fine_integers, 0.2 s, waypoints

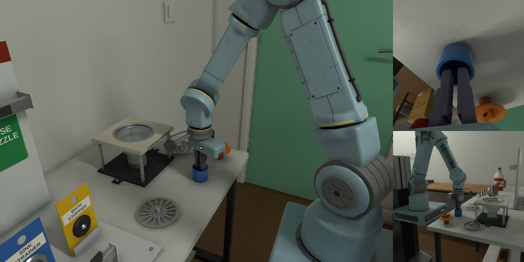R 431 -69 51, -1 1 -100, 94 -34 -1, 7. Camera 133 566 508, 39 -80 -45, -90 -44 0
43081,-6943,5051,-25622,-18008,30,705

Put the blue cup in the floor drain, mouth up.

43077,-6944,4451,-25739,-17841,38,853
